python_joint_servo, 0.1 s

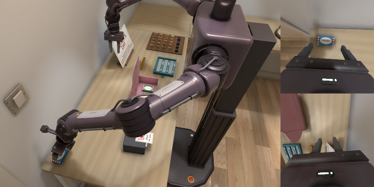R joints 104 39 -117 78 -69 23 -139, 564 -232 214, -3 17 -98, 100 -1 -3, 37. L joints 89 49 -124 65 -34 7 -72, 645 402 93, 40 -5 -92, -11 -99 1, 97. Torso joints 795. Base. Camera 221 753 939, 12 -67 -74, -98 -20 2
right.servo_j([1.808, 0.681, -2.037, 1.364, -1.205, 0.393, -2.430])
right.gripper.move(0.037)
left.servo_j([1.549, 0.856, -2.165, 1.141, -0.588, 0.115, -1.252])
left.gripper.move(0.097)
torso.move(0.795)
base.move(0.000, 0.000, 0.000)

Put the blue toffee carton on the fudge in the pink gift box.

left.servo_j([1.542, 0.841, -2.166, 1.107, -0.582, 0.136, -1.265])
